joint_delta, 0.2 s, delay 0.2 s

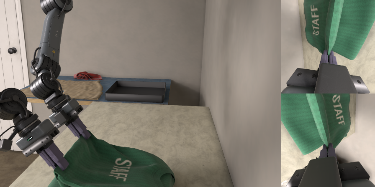R joints 11 23 -95 82 57 -60 -27, 295 -122 154, 57 -18 -80, 75 -27 60, 7. L joints 45 20 -130 84 18 -52 5, 350 61 153, 57 -18 -80, -75 27 -60, 8. Torso joints 783. Base. Camera 401 -815 546, 15 95 -27, 99 -15 0

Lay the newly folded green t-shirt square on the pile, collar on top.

R484477489454511521519498 L449502513465566517436497
